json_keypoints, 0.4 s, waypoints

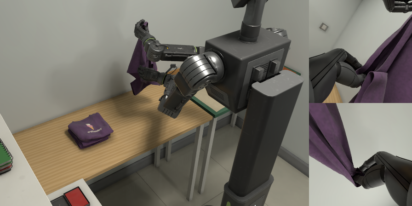R 648 27 540, 61 -72 34, 76 64 0, 0, tips 15 37 103, 16 49 106, 3 47 105, -10 41 102, -23 43 92. L 627 54 321, 100 -3 -8, -6 -94 -34, 0, tips 13 -34 103, 16 -47 105, 3 -46 104, -10 -42 103, -23 -44 92. Base. Camera -595 901 1181, 64 -49 -59, -59 -81 3
{"right": {"points": [575.5, 113.5, 499.0, 640.5, 20.6, 539.6, 655.8, 33.5, 539.7], "thumb": [14.6, 36.9, 102.9], "index": [16.5, 49.4, 106.2], "middle": [2.8, 47.5, 105.0], "ring": [-10.2, 41.2, 102.1], "little": [-22.9, 42.9, 92.1]}, "left": {"points": [507.5, 57.9, 331.1, 626.5, 44.6, 317.8, 627.6, 63.4, 324.7], "thumb": [12.7, -34.3, 102.9], "index": [16.3, -46.6, 104.7], "middle": [2.9, -45.7, 103.8], "ring": [-10.3, -42.0, 102.6], "little": [-23.2, -43.7, 92.2]}, "base": [0.0, 0.0, 0.000]}

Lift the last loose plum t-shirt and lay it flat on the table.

{"right": {"points": [575.7, 113.4, 498.9, 640.7, 20.6, 539.7, 656.0, 33.5, 539.8], "thumb": [14.9, 51.5, 96.4], "index": [16.5, 35.1, 100.9], "middle": [3.7, 42.4, 102.9], "little": [-22.9, 42.8, 92.1]}, "left": {"thumb": [14.9, -50.0, 95.8], "index": [16.4, -36.1, 100.5], "middle": [3.2, -42.7, 102.4], "ring": [-10.3, -42.5, 102.5], "little": [-23.2, -44.2, 92.1]}, "base": [0.1, 0.1, 0.000]}
